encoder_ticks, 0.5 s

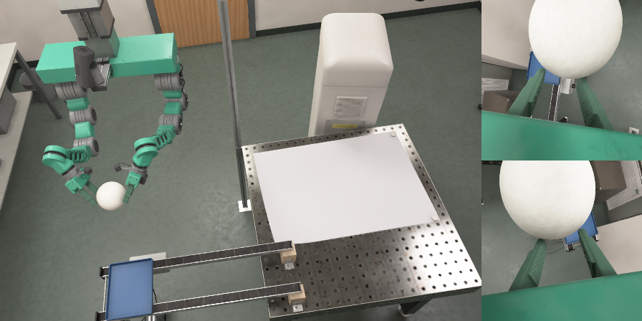R joints -7 20 33 88 79 -137 157, 570 -63 476, 43 49 -76, 87 0 49, 55. L joints -6 -3 82 52 67 -119 140, 570 63 477, 43 -49 -75, -87 1 -50, 55. Torso joints 419. Base. Camera 1396 579 1828, -58 -2 -81, 6 100 -6
1972,2281,2429,3054,2950,484,3839,55,1974,2012,2980,2635,2810,690,3638,55,419,0,0,2048

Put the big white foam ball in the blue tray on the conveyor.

1971,2286,2427,3054,2955,482,3844,55,1972,2017,2982,2630,2814,690,3642,55,366,0,0,2048
